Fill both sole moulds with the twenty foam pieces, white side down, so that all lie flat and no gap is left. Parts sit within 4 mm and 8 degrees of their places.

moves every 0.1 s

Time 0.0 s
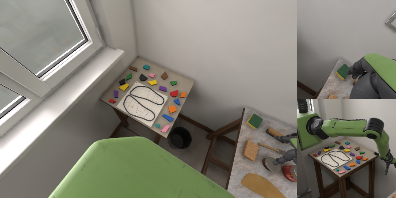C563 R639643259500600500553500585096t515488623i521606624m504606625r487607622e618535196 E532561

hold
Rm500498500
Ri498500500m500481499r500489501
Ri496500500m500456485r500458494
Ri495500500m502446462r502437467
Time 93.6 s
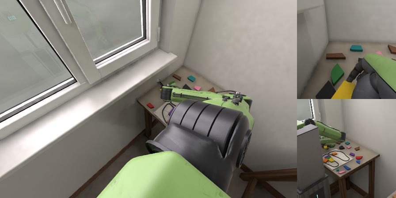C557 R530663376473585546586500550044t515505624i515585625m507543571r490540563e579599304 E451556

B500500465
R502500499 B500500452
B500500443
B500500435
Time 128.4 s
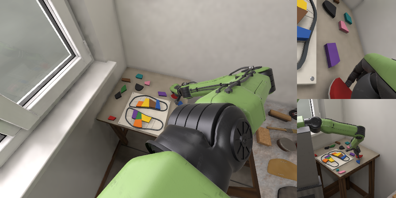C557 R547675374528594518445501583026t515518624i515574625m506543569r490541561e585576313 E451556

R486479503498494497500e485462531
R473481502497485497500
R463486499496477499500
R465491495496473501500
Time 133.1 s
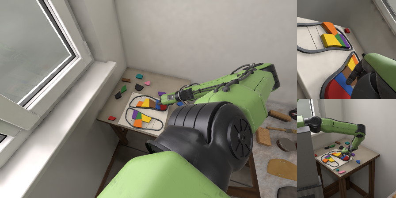C557 R523674353488594531401490493034t515512624i515581625m506543574r490540566e586573314 E451556

R500474499e498475504
R501472499e498473505
R501473499e498475503
R501475499e499477501
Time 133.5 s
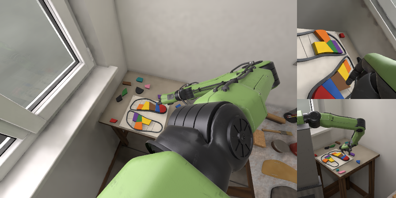C557 R523673353488595529401490492034t515512624i515581625m506543574r490540566e586572315 E451556

R501475498e500479500
R501478498e501481498
R501484499e502486495
R501493499
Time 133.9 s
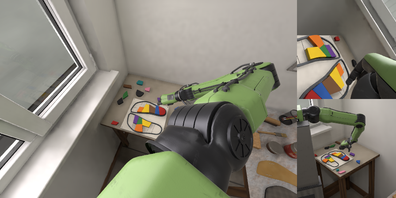C557 R523674353488595530401490493034t515512624i515581625m506543574r490540566e586573314 E451555

hold
hold
hold
hold
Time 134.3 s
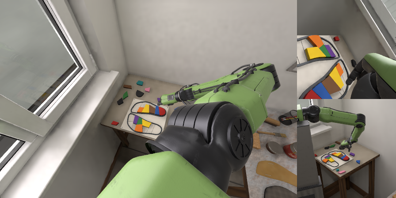C557 R523674353488594531401490493034t515512624i515581625m506543574r490540566e586573313 E451556

R503508482497505500500t500501500i500499500
R507518464493511500500t500505500i501495500m500500499r500500499
R511523453491514501500t500503500i500496500m500500501r500500501
R513524448490516501500t500505500i500495500m500500501r500500501
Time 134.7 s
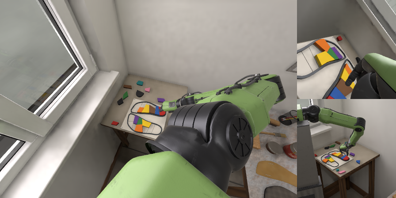C557 R526681340491597524401489508029t515516624i515577625m506543574r490540566e591579304 E451555

R513523446490517500500t500504500i500496500
R513521446489517498500t500504500i500496500
R516517447488517497500t500501500i500499500r500500499
R520514450488517496500t500504500i500496500m500500498r500500498
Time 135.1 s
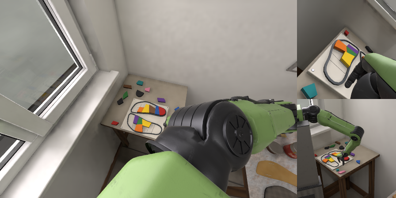C557 R533690315498600509406495535024t516519624i515573625m506543574r490540566e596586284 E451556

R524515462491514498500t500501500i500499500m499500500r500500499
R525517476495509500500t500504499i500496499m500500498r500500499
R516511489498504500500t499500500i500501500m500500501r500500501
R505503497
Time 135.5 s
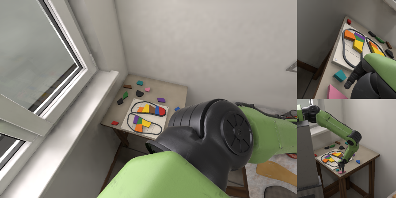C557 R542697303500600500413500548019t515523624i515570625m506543573r490540565e598588272 E451556

R500499500500500500500
hold
hold
hold
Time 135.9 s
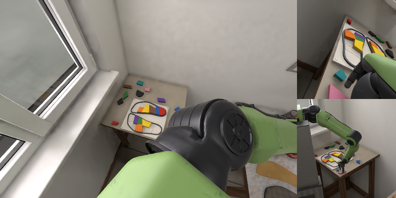C557 R542697303500600500412500548021t515521624i515572625m506543574r490540566e598588272 E451556

R500508501503501499500
R500515501505501498500t500505500i500497500
R500510500504501498500i499496500
R499503499t500505500
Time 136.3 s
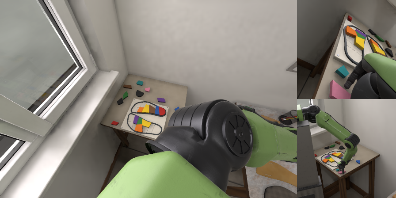C557 R542701304502600504413500549017t515525624i515570625m506543574r490540566e596592268 E451556

Rt500505500i500496500
Rt500505500i500495500
Rt500505500
Rt500504500i500495500
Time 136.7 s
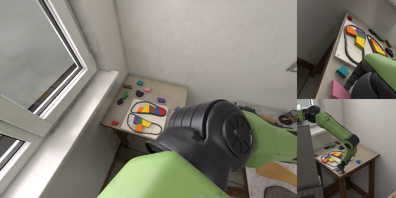C557 R542701303503600505413500549010t515529625i515566625m506543574r490540566e596592267 E451556

Rt500503499i500497499
Rt501503499i501496499m500500497r500500497
Rt501506499i501494499
Rm500500497r500500497
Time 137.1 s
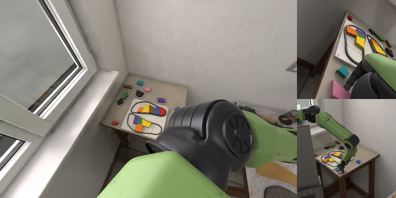C557 R542701303503600505413500549009t515530625i515565626m506543572r490540563e596592267 E451556

Rt500506499m500500497r500501498
hold
R500499500
R500495500e499494499
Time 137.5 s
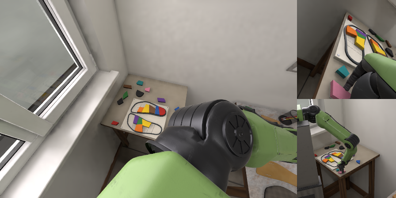C557 R542701303503600504413500549008t515530625i515565626m506543569r490541562e596592268 E451556

R500487500e499487499
R500480500e500480501
R500478500e501478501
R501481499e500481499
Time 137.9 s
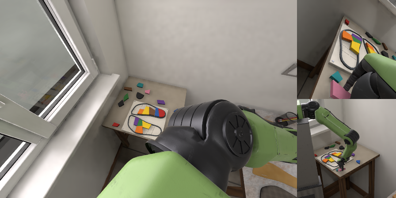C557 R542701304503600505413500549008t515531625i515564626m506543569r490541562e596594267 E451555

R501489499e500489499
R500497500e500498500
hold
hold
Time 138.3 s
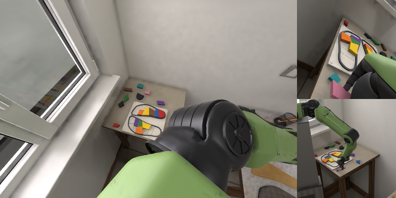C557 R542701303503600505413500550008t515531625i515564626m506543569r490541562e596593267 E451556

hold
R499498502500498501500
R495487514502492504500
R491476527503484507500
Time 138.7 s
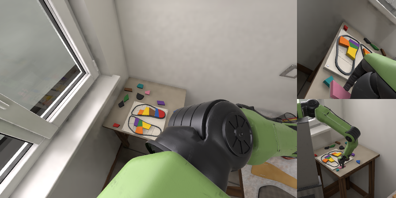C557 R541697308498600507409495542008t515531625i515564626m506543569r490541562e596591271 E451556

R487468536503478509500
R484465541502475509500
R482463543502474508500
R481463541501474508500
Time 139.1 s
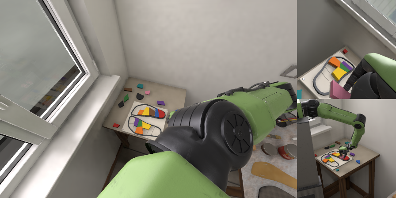C557 R533682325482598506402482505008t515531625i515564626m506543569r490541562e594578298 E451555

R480462541501474506500
R480461540501474505500
R480460539500475504500
R479458538500477502500
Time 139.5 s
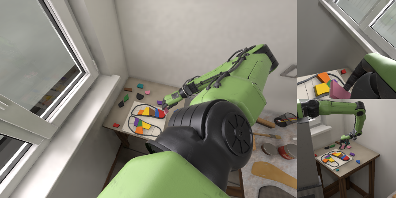C557 R524664343475597498409476467008t515531625i515564626m506543569r490541562e581563322 E451556

R478457537501478500500
R478456535502478499500
R478454532502478499500
R477453531502479498500
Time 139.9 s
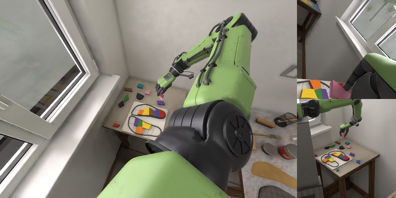C557 R515644358478597492425478438008t515531625i515564626m506543569r490541562e562549337 E451556

R477453530503480496500
R478454528503480495500
R481460523503483496500
R485469517503487497500
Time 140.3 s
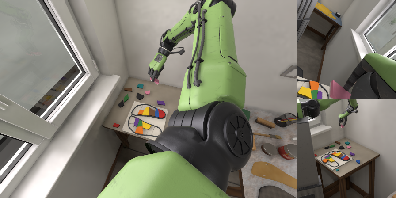C557 R506626369486599491443485419008t515531625i515564626m506543569r490541562e543537344 E451556

R492483508
hold
R501500500500500500500
hold
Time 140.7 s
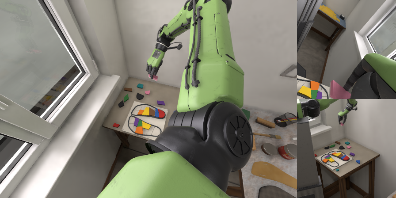C557 R505623371488599492446486417008t515531625i515564626m506543569r490541562e538535344 E451556

hold
R499502499
R500505499e500505500
R501509500e500510500
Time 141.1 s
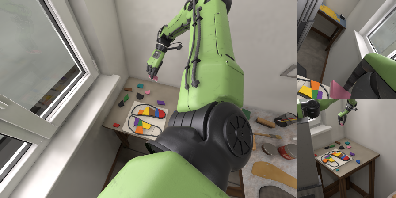C557 R505623370488599492446486417008t515531625i515564626m506543569r490541562e539534345 E451555

R501513501e500514500
R500516501e500517500
R499519500e500519500
R499522500t501505499m500501499r500500499e500521500
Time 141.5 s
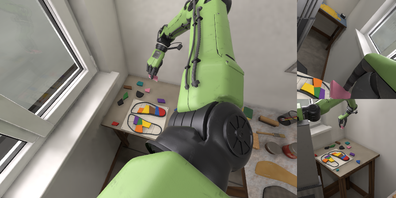C557 R505624370488599492446486417008t515531625i515564626m506543569r490541562e539534344 E451555

R499526500e500522500
R500526500e500523500
R500525500e500522500
R499522501e500522500
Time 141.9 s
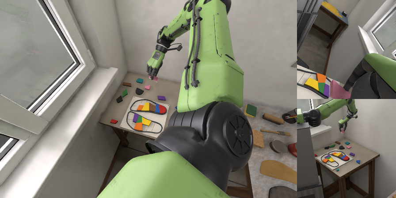C557 R505625370488599492446487417009t515531625i515564626m507544568r490541561e538535345 E451556

R499522501e500522500
R499522501e500521500
R499522500e500522500
R499522500e500522500
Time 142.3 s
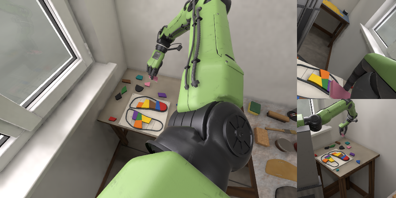C557 R505625370488599492446487417009t515531625i515564626m507544568r490541561e538534345 E451556

R499522501e500522500
R500523501e500522500
R500523500e500522500
R499523500e500522500
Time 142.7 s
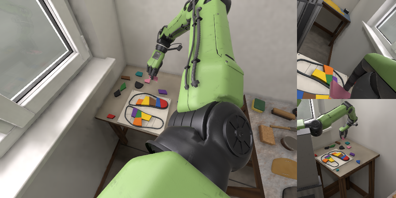C557 R505625370488599492446487417009t515531625i515564626m507544568r490541561e538534345 E451556

R499523500e500522500
R499523501e500522500
R500523501e500522500
R500522501e500522500
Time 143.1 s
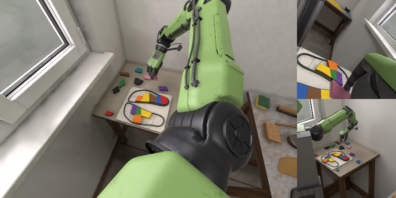C557 R505625370488599492446487417009t515531625i515564626m507544568r490541561e538534345 E451556

R499522500e500522500
R499522500e500521500
R499523501e500522500
R500523501e500522500
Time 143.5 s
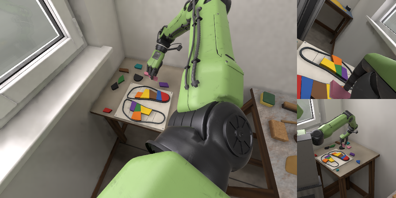C557 R505625370488599492446487417009t515531625i515564626m507544568r490541561e538534345 E451556

R500523501e500522500
R499522500e500522500
R499523500e500522500
R499522500e500522500
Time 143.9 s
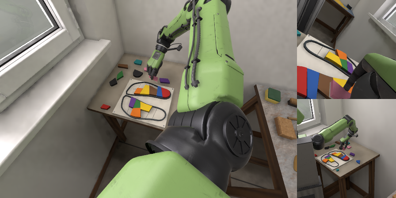C557 R505625370488599492446487417009t515531625i515564626m507544568r490541561e538534345 E451556

R500522501e500522500
R500521501e500522500
R499520500e500521500
R499517500e500520500
